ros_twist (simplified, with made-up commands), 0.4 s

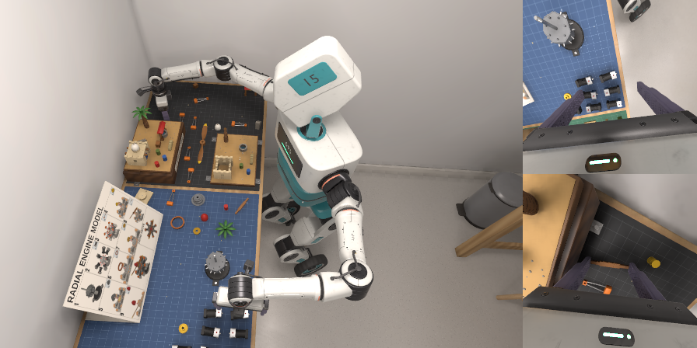R 512 -583 15, 0 0 -100, -12 -99 0, 91. L 480 421 168, 0 0 -100, -88 47 0, 128. Base. Camera 538 615 1314, -23 -48 -85, -93 37 4

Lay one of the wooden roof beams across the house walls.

right_twist: {linear: {x: 0.000, y: 0.000, z: 0.065}, angular: {x: 0.00, y: 0.00, z: 0.00}}
right_gripper: {position: 0.081}
left_twist: {linear: {x: 0.000, y: 0.000, z: 0.000}, angular: {x: 0.00, y: 0.00, z: 0.00}}
left_gripper: {position: 0.128}
cmd_vel: {linear: {x: 0.000, y: 0.000}, angular: {z: 0.000}}
